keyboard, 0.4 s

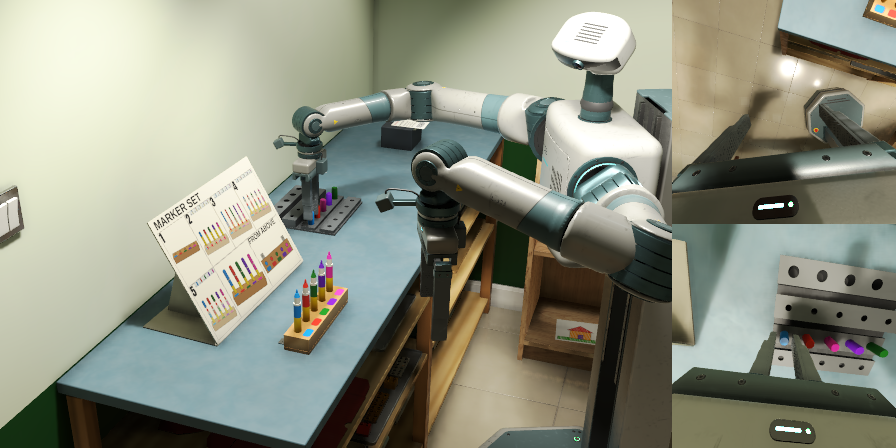R -72 989 2160, 0 100 0, 36 0 93, 29. L 159 754 1255, 0 100 0, -4 0 100, 128. Base. Camera 1836, 0 43 90, 100 0 0

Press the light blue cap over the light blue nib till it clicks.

R> f7
